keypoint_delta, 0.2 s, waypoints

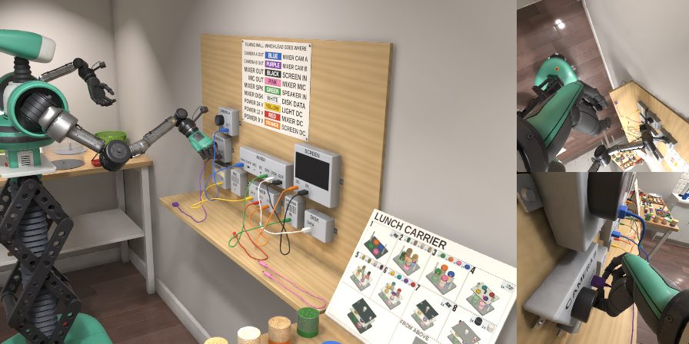R -165 528 2025, 42 87 25, 52 0 -85, 11, tips 18 29 108, 18 63 110, 7 45 62, -10 44 55, -22 42 51. L -665 329 2380, 78 21 -59, 5 -96 -27, 20, tips 15 -29 124, 21 -64 125, 4 -65 125, -12 -65 122, -28 -67 109. Base. Camera 737, 0 28 96, 100 -1 0

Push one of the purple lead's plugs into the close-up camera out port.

R500500500497500505503500495t500495500i500506499m500499502r500499501l500499501 L500500500500496499500504501t500500500i500500500m500500500r500500500l500500500 B500500500
